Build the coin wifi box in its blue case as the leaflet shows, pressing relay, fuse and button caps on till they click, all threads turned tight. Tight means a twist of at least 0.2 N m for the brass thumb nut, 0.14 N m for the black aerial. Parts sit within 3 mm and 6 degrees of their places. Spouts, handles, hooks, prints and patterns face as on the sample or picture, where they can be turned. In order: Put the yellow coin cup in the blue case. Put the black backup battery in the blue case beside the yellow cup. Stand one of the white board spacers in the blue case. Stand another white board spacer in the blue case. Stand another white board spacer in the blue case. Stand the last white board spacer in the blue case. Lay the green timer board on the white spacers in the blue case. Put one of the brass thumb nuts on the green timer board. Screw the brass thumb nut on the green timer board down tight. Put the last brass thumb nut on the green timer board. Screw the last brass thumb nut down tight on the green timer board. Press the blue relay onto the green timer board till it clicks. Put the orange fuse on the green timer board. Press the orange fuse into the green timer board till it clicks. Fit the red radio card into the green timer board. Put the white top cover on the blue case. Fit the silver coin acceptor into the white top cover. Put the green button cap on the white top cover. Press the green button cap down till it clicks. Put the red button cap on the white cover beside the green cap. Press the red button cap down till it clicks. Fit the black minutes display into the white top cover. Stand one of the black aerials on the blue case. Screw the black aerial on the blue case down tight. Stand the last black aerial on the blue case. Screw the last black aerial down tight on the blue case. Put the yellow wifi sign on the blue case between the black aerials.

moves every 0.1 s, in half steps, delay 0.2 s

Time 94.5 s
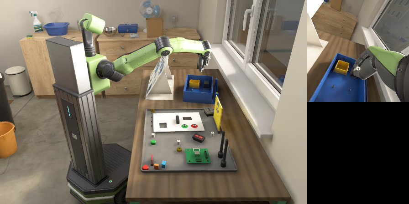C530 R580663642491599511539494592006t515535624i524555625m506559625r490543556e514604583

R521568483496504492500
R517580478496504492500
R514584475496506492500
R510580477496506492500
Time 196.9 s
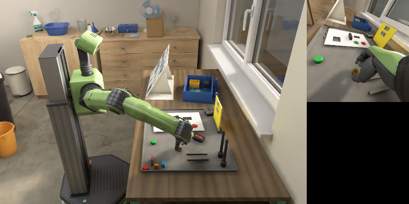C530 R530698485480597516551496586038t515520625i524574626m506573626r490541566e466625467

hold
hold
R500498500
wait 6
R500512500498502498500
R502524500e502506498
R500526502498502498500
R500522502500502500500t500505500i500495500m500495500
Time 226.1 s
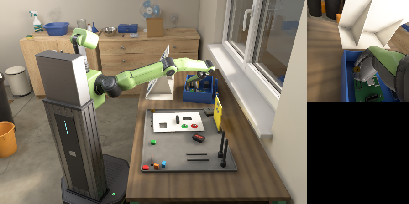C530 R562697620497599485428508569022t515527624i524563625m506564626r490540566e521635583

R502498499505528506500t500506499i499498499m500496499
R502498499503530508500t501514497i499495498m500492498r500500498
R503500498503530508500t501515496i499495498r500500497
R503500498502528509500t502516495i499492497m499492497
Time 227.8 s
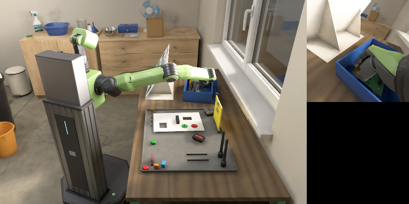C530 R562697619468595501487494599015t515531624i524559625m506563625r490542556e522635564

R504500499499496496500t504520493i498491497m500488495
R504500499500492493500t501507498i499497499m500496498
R504500502500488493500t500499500i500501500m500501500
R503498500501488492500t499498500i500502500m499502500
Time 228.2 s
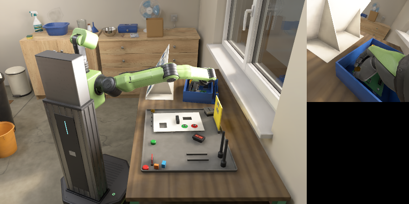C530 R562697619468595501486494599015t515531624i524560625m506563625r490542556e522635564

R501496502500482490500t499497500i500502500m499503500
R498494501498474487500t499496500i500503500m500504500
R497494502496468485500t500495500i500507499m500504500r500499504
R495496504498466487500i499507499r500498506
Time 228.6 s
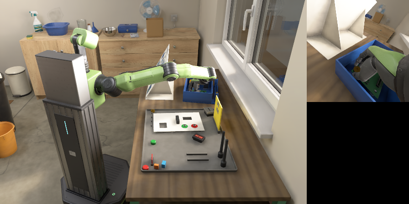C530 R563696619474597498476495597021t515528624i524563626m506566625r490542556e522635567

R496498501498464487500t500498500i500504500r500498507
R497500502496464488500m501501500r500499505
R497502502496464488500r500500504
R497504502496464491500
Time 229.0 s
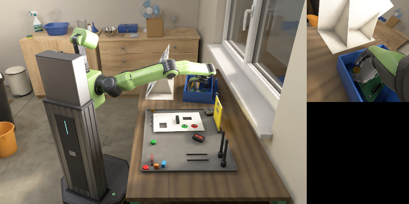C530 R563696620485599492454501589031t515524624i524570625m506570625r490540562e522633573

R496504501495466494500
R497504502496470495500t500503500i500496500m500496500
R498502501498482497500m500495500
Rt500504500i500495500m500495500
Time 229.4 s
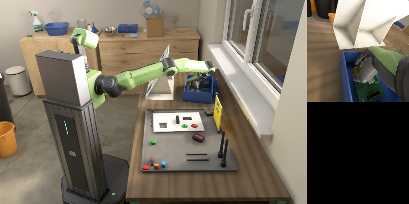C530 R562696620495599486433507574031t515523624i524570625m507570625r490540566e521634581

Ri500495500m500495500
Rt500503500i500495500m500495500
R500500500501510502500t500503501i500495500m499500500
R502498499502520503500t500498500i500495500
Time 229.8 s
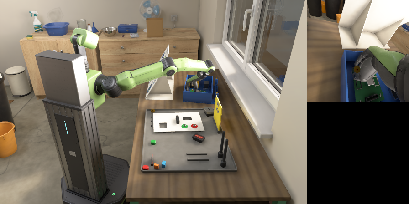C530 R562697620498599485427509568022t515527624i524564625m507565625r490540566e521635584

R502498499504526505500t500501500i499499500m500498499
R502500499505528506500t501512497i498495498m500491497r500500499
R502500499503530508500t502522494i498490496m500487496r500500497
R503498498503530508500t502518494i498491496m499490496
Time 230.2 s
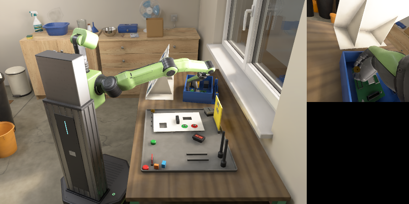C530 R562697620494599487436506576021t515527624i524561626m506565626r490540566e521634580

R504498499503528508500t504520493i498490496m499489495r500500497
R504500499504528509500t505522492i498489496m499487494r500500497
R504500499503528510500t506525491i497487495m500485493
R504500499501530512500t507527489i497485494m500484492r500500497
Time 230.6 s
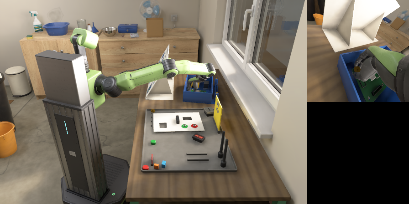C530 R562697620486599491453501588016t513530624i524560625m506563625r490540563e522633574

R504500499501528512500t507526490r500501497
R504500499502528513500t508526490
R504500499502528513500m499483492r500501497
R504500499501524512500
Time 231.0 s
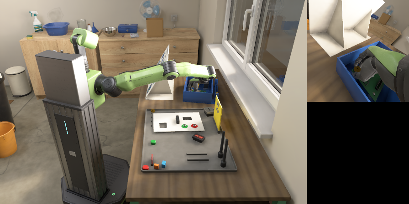C530 R562697619477597496471497596015t512531623i525560625m507563625r490541559e522634568

R503500500500516507500
Rt509526490r500501499
hold
Rt510526490
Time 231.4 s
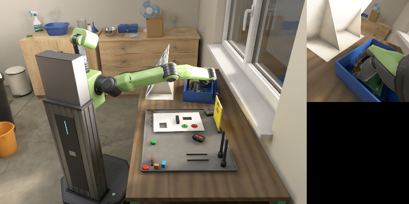C530 R563697619469595501486494599015t511531623i525560625m507563625r490542556e522635564

R501500502500500500500t508520493i496488495m498487494
R501500502500496497500t503507499i499496499m499495499
R501500502501492494500t500499500i500501500m500501500
R501500502500490493500t500498500i501502500m501502500
R501500502500488493500t500497500i500503500m501503500
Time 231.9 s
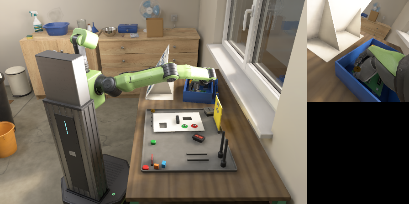C530 R563697619469595501486495599016t511530623i525561625m506563625r490543556e522635565

R498498501498482491500t500497500i500503500m501504500
R496494501499476488500t502495501i499507500m500505500r500498505
R497494502499470486500t502497501i498506500r500499505
R497496502498466487500t503498501i498504500m499501500r500499505
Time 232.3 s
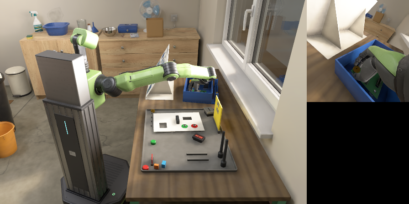C530 R563697620475597498476496597023t511527623i526565626m507567626r490543556e522634567

R496498501496464488500r500499506
R495498504496464488500
R497500502496464488500
R497504502496464491500
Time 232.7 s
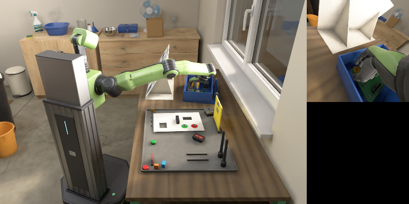C530 R563696620485599491454501589031t514524625i524570626m507570626r490541562e522633573

R497504502495466494500r500500501
R497504502496470495500t500505500i500495500m500495500
R498502501498482497500t500506500i500494500m500494500
Rt500506500i500494500m500494500
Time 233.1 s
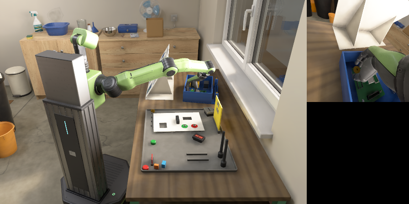C530 R562696620495599486433507574031t515524625i524570626m507570626r490540565e521634581

Rt500500499i500494500m500494500
Ri500494500m500494500
R500500500501510502500i500493499m500499499
R502500499502520503500t501509499i499497499m499496498
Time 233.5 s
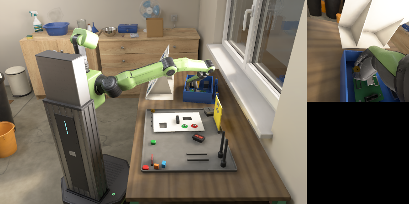C530 R562697620498599485427509568021t515527625i524563626m507563626r490540566e521635584

R502498496504526505500t502522495i498493497m499492496r500500497
R503498498505528506500t503531489i497488495m499486493
R502498499503530508500t503523492i498489496m499487494r500500497
R503498500503530508500t504524492i498488496m499486494r500500497
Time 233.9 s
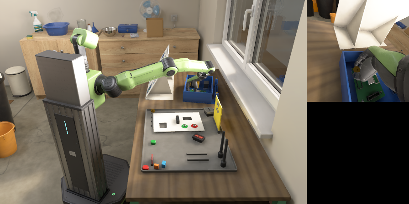C530 R562697620494599487435506576018t515529624i524561626m506562626r490540565e521634580

R503498500503530508500t505526490i498487495m499484492
R504500499504528509500t507529488i498486494m500482491r500500497
R504500499503528510500r500501497
R504500499501528512500t508528489i497486494
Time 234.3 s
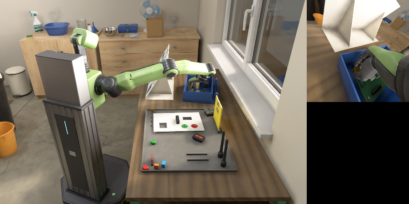C530 R562697620486599491453501588016t512530624i524560625m506563626r490540561e522633574

R503500500501528512500r500501497
R503500500502528513500
R504500499501528514500t511527489i496486494m497481491r500501498
R504502499500524513500
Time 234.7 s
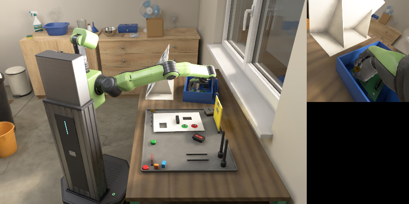C530 R563697620477597496471497596015t510532623i525560625m508564626r490541558e522634569

R503502500502516509500t513527489i496485494r500502499
hold
Rt514527489
hold
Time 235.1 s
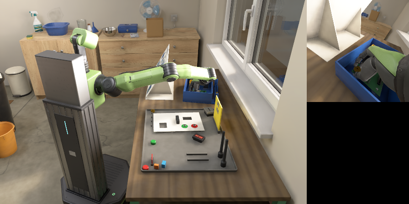C530 R563697619469595501486495599014t509532623i525560625m505563626r490543556e522635565

Rt511521493i496488495m501487494
R501500502500496497500t503507498i499496498m500495498
R501500502501492494500t499500500i500501500m500501500
R501500502500490493500t499498500i500502500m499502500
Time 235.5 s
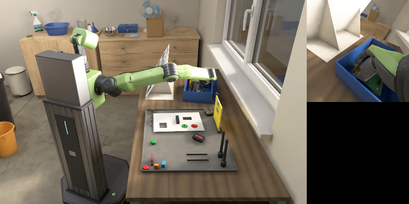C530 R563697619469595501487494599014t511532623i525560625m505562625r490544555e522635564

R500498503500488493500t500498500i500503500m500503500
R500496503498482491500t500497500i500503500m499504500
R497494502499474488500t502494501i499508500m501505500r500498504
R496496501498468487500t504494501i499506500r500499505
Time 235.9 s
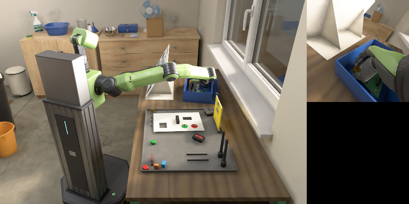C530 R563697620473596499480495598020t510529623i526564626m505565626r490544555e522635566

R494496502498466487500t504497501r500499505
R497498502498466487500i499500500m501501500r500499505
R497498502496464488500r500499505
R497502502494464489500r500499504
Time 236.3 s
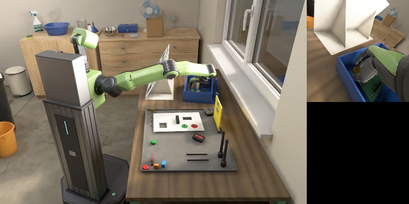C530 R563696620482598493460499591032t513523624i525570626m506570626r490542560e522633572

R497504502496464491500t501500500
R497504502497466492500r500499501
R497504502495470494500t501505500i500495500m500495500
R497502502498482497500t500506500i500494500m500494500
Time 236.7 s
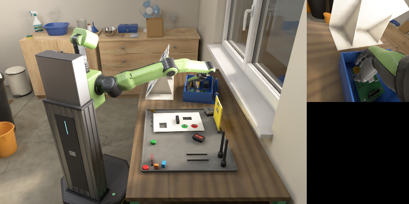C530 R563696620493599487438506578031t514524625i524570626m506570626r490541565e521633579

R498500501499494498500i500494500m500494500
Rt500500499i500494500m500494500
Ri500494500m500494500
R500500500501510502500i500499500m500497500
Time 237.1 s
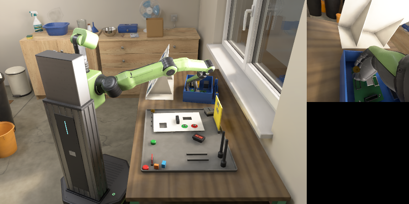C530 R562697620498599485427509568023t515527625i524564626m506565626r490540566e521634584

R502500499502520503500t501514497i499495498m500496497r500500499
R502500496504526505500t502526493i498490496m500491495r500500497
R503498498505528506500t504533488i497485494m499486493
R502498499503530508500m499485493r500500497
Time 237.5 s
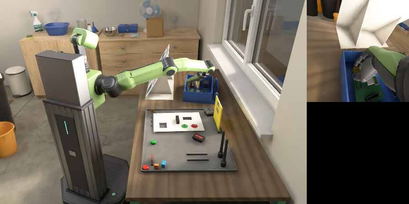C530 R562697620496599486432508573020t515526624i524561626m506561626r490540566e521634582

R502498499503530508500i497484494m499484492r500500497
R503498500503530508500m499483492
R503500500504528509500t507529489r500500497
R504500499503528510500
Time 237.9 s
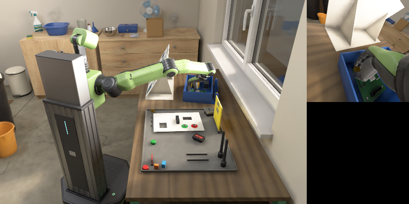C530 R562697620488599490448503586016t513530624i524560625m507563626r490540562e522633575

R504500499503528510500i497486495r500501497
R506500501501530512500
R506500498502530513500t509529488m499482491r500501498
R506500498502528513500
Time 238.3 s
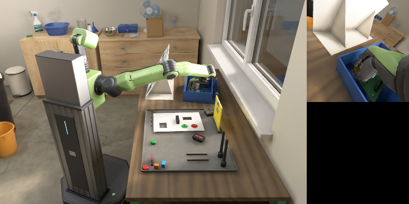C530 R562697620479598495466498594015t511530624i524559625m506563626r490540558e522634570

R504502499501524512500t511529489i497486494r500501499
R504500502500516507500
R504500502t513527490m499481491r500502499
hold
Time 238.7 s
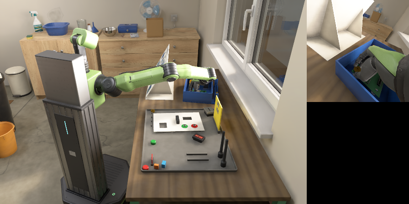C530 R563697619470595501484494599014t510532623i525559626m506563626r490542556e522635565

hold
R501500502499496498500t507515496i497492497m501491496
R501500502499492496500t499500500i500499500m501501500r500499500
R501500502500490493500t499499500i500501500m501502500
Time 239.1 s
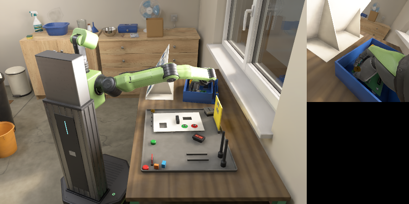C530 R563697619469595501487494599014t511531623i525559626m504562625r490544556e522635564

R501498502500488493500t500498500i500503500m500503500
R500496503500482490500t500497500i500504500m500504500
R500494503499474488500t501493500i500509499m500507500r500499503
R497494502498470487500t503493500i499509499m501504500r500499505
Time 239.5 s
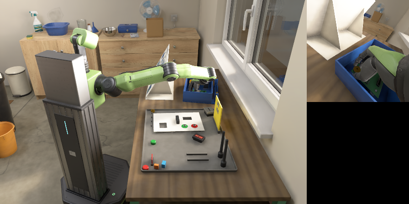C530 R563697620473596499480495598019t511529624i526562626m505564625r490543556e522635566

R495496504498466487500t503497501i498505500m501502500r500499506
R497498502498464487500t503500501i498501500r500499506
R497500502496464488500r500499505
R497502502494464489500
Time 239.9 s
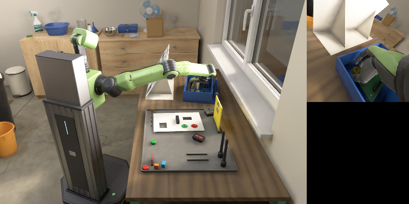C530 R563696620483598493460499592033t513522624i525571625m506570625r490541560e522633572

R497504502496464491500r500500502
R497504502497466492500r500500501
R496504501496470495500t501505500i500496500m500495500
R497502500496480498500t501506500i500495500
